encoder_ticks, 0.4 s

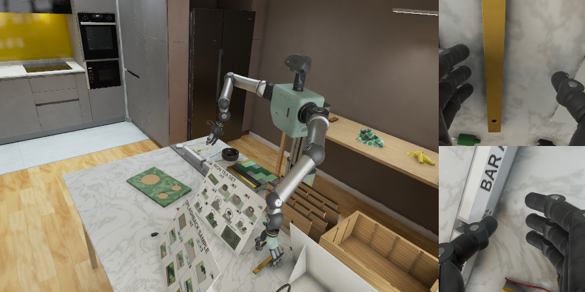R joints 101 63 -122 127 -61 -33 -72, 484 -319 147, 40 -10 -91, -71 -66 -24, 29, tips 0 -24 145, 23 22 146, 0 22 146, -23 22 146. L joints 83 53 -129 48 -51 26 -153, 529 601 24, 0 -4 -100, 37 -93 3, 84, tips 0 51 145, 23 -50 147, 0 -50 147, -23 -50 147. Torso joints 890. Base. Camera 1144 1337 1080, -36 -80 -47, -92 37 7
3195,2763,655,3491,1355,1673,1225,29,0,-24,145,23,22,146,0,22,146,-23,22,146,2992,2651,582,2598,1471,2346,310,84,0,51,145,23,-50,147,0,-50,147,-23,-50,147,890,0,0,2048

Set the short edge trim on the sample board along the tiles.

3195,2762,655,3490,1355,1673,1226,29,0,-25,145,23,22,146,0,22,146,-23,21,146,2976,2643,583,2583,1482,2352,313,85,0,52,145,23,-51,147,0,-50,147,-23,-50,147,890,0,0,2048
